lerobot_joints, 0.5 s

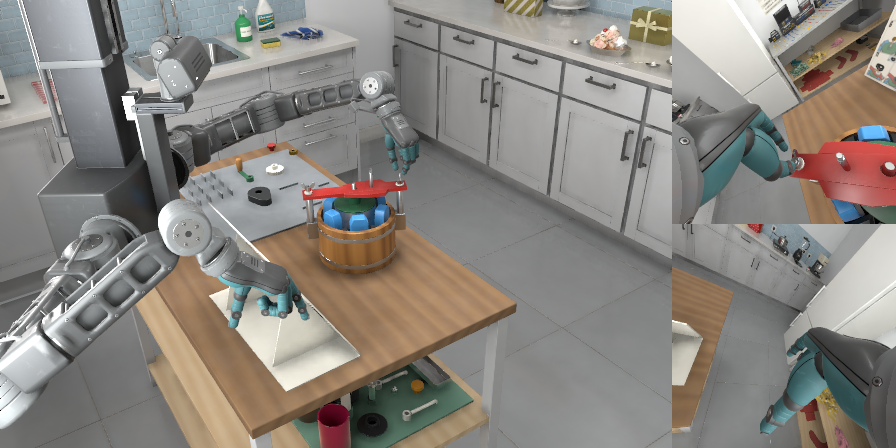R joints 94 96 -59 124 -82 85 -160, 399 -400 345, 0 0 -100, 98 18 0, 72, tips 15 -12 123, 16 105 124, 7 44 75, -10 40 66. L joints 86 60 -68 82 102 -75 -27, 610 336 252, 0 0 -100, -66 75 0, 8, tips 15 -30 124, 15 -64 126, 6 -43 74, -10 -41 66. Torso joints 330. Base. Camera 618 -1254 1035, -10 85 -51, 99 8 -6
{"right_j1.pos": 94.4, "right_j2.pos": 95.9, "right_j3.pos": -58.8, "right_j4.pos": 123.6, "right_j5.pos": -82.4, "right_j6.pos": 85.0, "right_j7.pos": -160.0, "right_grip.pos": 75, "right_thumb_x.pos": 15.1, "right_thumb_y.pos": -12.2, "right_thumb_z.pos": 123.0, "right_index_x.pos": 15.6, "right_index_y.pos": 105.2, "right_index_z.pos": 123.6, "right_middle_x.pos": 6.6, "right_middle_y.pos": 43.7, "right_middle_z.pos": 74.6, "right_ring_x.pos": -10.0, "right_ring_y.pos": 40.4, "right_ring_z.pos": 66.1, "left_j1.pos": 86.2, "left_j2.pos": 59.7, "left_j3.pos": -68.3, "left_j4.pos": 81.7, "left_j5.pos": 101.9, "left_j6.pos": -75.1, "left_j7.pos": -27.2, "left_grip.pos": 9, "left_thumb_x.pos": 15.1, "left_thumb_y.pos": -30.2, "left_thumb_z.pos": 124.3, "left_index_x.pos": 15.3, "left_index_y.pos": -63.7, "left_index_z.pos": 125.5, "left_middle_x.pos": 6.2, "left_middle_y.pos": -43.5, "left_middle_z.pos": 74.0, "left_ring_x.pos": -9.9, "left_ring_y.pos": -40.6, "left_ring_z.pos": 65.9, "t1.pos": 329.6, "forward.pos": 0.0, "left.pos": 0.0, "turn_left.pos": 0.0}

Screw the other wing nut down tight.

{"right_j1.pos": 94.4, "right_j2.pos": 96.0, "right_j3.pos": -58.8, "right_j4.pos": 123.6, "right_j5.pos": -82.4, "right_j6.pos": 85.0, "right_j7.pos": -160.0, "right_grip.pos": 74, "right_thumb_x.pos": 14.8, "right_thumb_y.pos": -11.9, "right_thumb_z.pos": 122.7, "right_index_x.pos": 15.7, "right_index_y.pos": 105.4, "right_index_z.pos": 123.5, "right_middle_x.pos": 6.6, "right_middle_y.pos": 43.8, "right_middle_z.pos": 74.5, "right_ring_x.pos": -10.0, "right_ring_y.pos": 40.6, "right_ring_z.pos": 65.5, "left_j1.pos": 87.2, "left_j2.pos": 59.3, "left_j3.pos": -67.7, "left_j4.pos": 81.1, "left_j5.pos": 101.9, "left_j6.pos": -76.4, "left_j7.pos": -26.8, "left_grip.pos": 9, "left_thumb_x.pos": 15.2, "left_thumb_y.pos": -30.0, "left_thumb_z.pos": 124.3, "left_index_x.pos": 15.2, "left_index_y.pos": -63.7, "left_index_z.pos": 125.5, "left_middle_x.pos": 6.1, "left_middle_y.pos": -43.7, "left_middle_z.pos": 73.7, "left_ring_x.pos": -9.9, "left_ring_y.pos": -40.6, "left_ring_z.pos": 66.0, "t1.pos": 329.6, "forward.pos": 0.0, "left.pos": 0.0, "turn_left.pos": 0.0}
